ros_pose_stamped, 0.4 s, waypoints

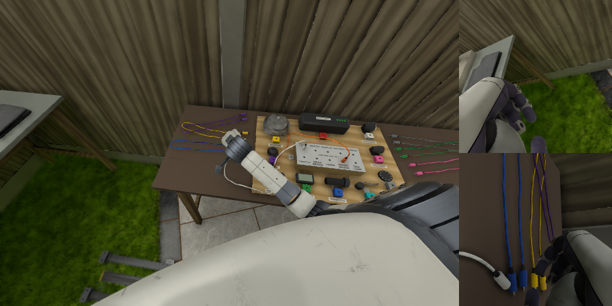R 536 -234 853, 16 -51 -84, 95 31 -1, 9, tips 18 30 107, 18 64 108, 7 44 74, -10 40 66, -21 39 59. L 390 469 1137, 0 0 -100, -100 1 0, 10, tips 17 -29 107, 18 -65 108, 6 -43 74, -10 -40 66, -21 -40 59. Base. Head -22 55. Camera 117 -27 1474, 53 -22 -82, -38 -93 0
right_pose: {position: {x: 0.5362, y: -0.2336, z: 0.8530}, orientation: {x: 0.564, y: 0.777, z: -0.166, w: 0.225}}
right_gripper: {position: 0.0088}
right_thumb: {thumb_x: 0.0177, thumb_y: 0.0302, thumb_z: 0.1067}
right_index: {index_x: 0.0181, index_y: 0.0641, index_z: 0.1082}
right_middle: {middle_x: 0.0065, middle_y: 0.0440, middle_z: 0.0741}
right_ring: {ring_x: -0.0095, ring_y: 0.0401, ring_z: 0.0659}
right_little: {little_x: -0.0214, little_y: 0.0392, little_z: 0.0593}
left_pose: {position: {x: 0.3903, y: 0.4688, z: 1.1366}, orientation: {x: -0.705, y: 0.709, z: -0.001, w: 0.002}}
left_gripper: {position: 0.0098}
left_thumb: {thumb_x: 0.0174, thumb_y: -0.0290, thumb_z: 0.1066}
left_index: {index_x: 0.0179, index_y: -0.0647, index_z: 0.1078}
left_middle: {middle_x: 0.0062, middle_y: -0.0431, middle_z: 0.0744}
left_ring: {ring_x: -0.0097, ring_y: -0.0401, ring_z: 0.0659}
left_little: {little_x: -0.0215, little_y: -0.0395, little_z: 0.0594}
base: {forward: 0.0000, left: 0.0000, turn_left: 0.000}
head: {pan: -0.387, tilt: 0.959}

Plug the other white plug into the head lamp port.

right_pose: {position: {x: 0.5351, y: -0.2354, z: 0.8271}, orientation: {x: 0.540, y: 0.748, z: -0.227, w: 0.311}}
right_gripper: {position: 0.0102}
right_thumb: {thumb_x: 0.0177, thumb_y: 0.0291, thumb_z: 0.1067}
right_index: {index_x: 0.0181, index_y: 0.0651, index_z: 0.1082}
right_middle: {middle_x: 0.0065, middle_y: 0.0440, middle_z: 0.0742}
right_ring: {ring_x: -0.0095, ring_y: 0.0402, ring_z: 0.0657}
right_little: {little_x: -0.0214, little_y: 0.0393, little_z: 0.0587}
left_pose: {position: {x: 0.3903, y: 0.4690, z: 1.1365}, orientation: {x: -0.705, y: 0.709, z: -0.001, w: 0.002}}
left_gripper: {position: 0.0100}
left_thumb: {thumb_x: 0.0172, thumb_y: -0.0289, thumb_z: 0.1066}
left_index: {index_x: 0.0174, index_y: -0.0645, index_z: 0.1079}
left_middle: {middle_x: 0.0061, middle_y: -0.0432, middle_z: 0.0741}
left_ring: {ring_x: -0.0096, ring_y: -0.0402, ring_z: 0.0663}
left_little: {little_x: -0.0213, little_y: -0.0396, little_z: 0.0595}
base: {forward: 0.0001, left: 0.0001, turn_left: 0.000}
